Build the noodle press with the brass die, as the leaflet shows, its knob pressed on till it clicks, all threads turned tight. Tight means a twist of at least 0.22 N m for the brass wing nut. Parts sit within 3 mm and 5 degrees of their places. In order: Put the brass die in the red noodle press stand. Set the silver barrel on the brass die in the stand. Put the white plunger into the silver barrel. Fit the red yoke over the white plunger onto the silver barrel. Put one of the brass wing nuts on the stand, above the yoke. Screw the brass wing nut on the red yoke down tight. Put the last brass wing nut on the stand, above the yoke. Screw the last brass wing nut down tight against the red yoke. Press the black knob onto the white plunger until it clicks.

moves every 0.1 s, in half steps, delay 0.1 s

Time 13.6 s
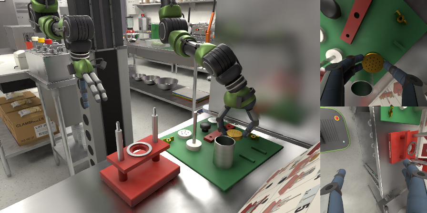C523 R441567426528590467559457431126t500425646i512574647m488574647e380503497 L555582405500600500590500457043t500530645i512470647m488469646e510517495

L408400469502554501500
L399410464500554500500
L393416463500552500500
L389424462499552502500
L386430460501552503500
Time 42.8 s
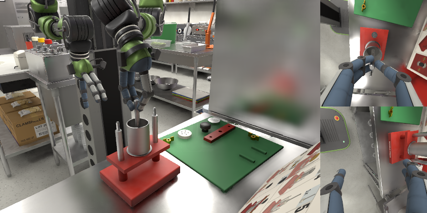C523 R441567426528590468559457431126t500425646i512574647m488574647e380503497 L484551378500600500570500429010t500515645i512487646m488487646e489507475

Lt500507500m500492500
Lt500503500m500497500
Li500499500m500499500
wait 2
L500476504
L502450505t500504500i500495500m500495500
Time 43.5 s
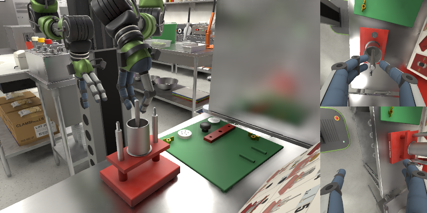C523 R441567426528590468559457431126t500425646i512574647m488574647e380503497 L484551378500600500570500429024t500521645i512480647m488480647e489507475

L506414510t500511500i500489500m500489500
L518394518
L542396537
L568418557
L590462575501502498500
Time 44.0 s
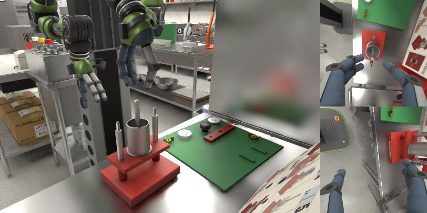C523 R441567426528590468559457431126t500425646i512574647m488574647e380503497 L490531383500600499570500429045t500532645i512469647m488469647e491507476

L601500583
L602534586
L600552582
L594566579500502500500
L592574576
